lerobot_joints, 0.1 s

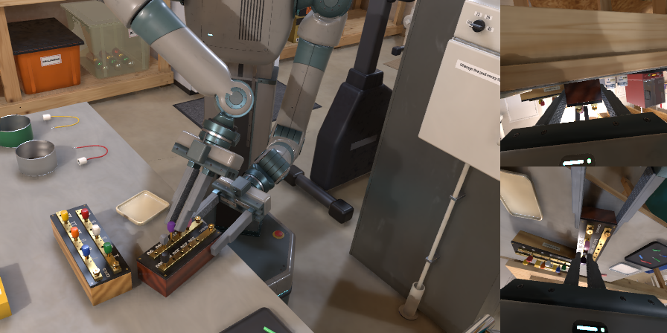R joints 106 -2 -128 89 -109 71 -55, 716 -8 98, 55 -29 -78, 46 89 0, 14. L joints 4 -8 -7 110 -151 43 147, 679 31 31, 86 -47 -19, 48 88 0, 75. Torso joints 736. Camera 1404 175 710, -83 -6 -56, -13 99 8
{"right_j1.pos": 106.2, "right_j2.pos": -1.8, "right_j3.pos": -127.6, "right_j4.pos": 89.5, "right_j5.pos": -108.6, "right_j6.pos": 71.5, "right_j7.pos": -54.8, "right_grip.pos": 11, "left_j1.pos": 4.4, "left_j2.pos": -7.6, "left_j3.pos": -6.8, "left_j4.pos": 109.7, "left_j5.pos": -151.4, "left_j6.pos": 42.9, "left_j7.pos": 146.6, "left_grip.pos": 58, "t1.pos": 736.3}

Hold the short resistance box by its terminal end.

{"right_j1.pos": 105.8, "right_j2.pos": -2.1, "right_j3.pos": -127.7, "right_j4.pos": 88.9, "right_j5.pos": -108.7, "right_j6.pos": 71.4, "right_j7.pos": -54.9, "right_grip.pos": 0, "left_j1.pos": 4.3, "left_j2.pos": -7.7, "left_j3.pos": -6.7, "left_j4.pos": 109.7, "left_j5.pos": -151.6, "left_j6.pos": 42.8, "left_j7.pos": 146.6, "left_grip.pos": 48, "t1.pos": 736.3}
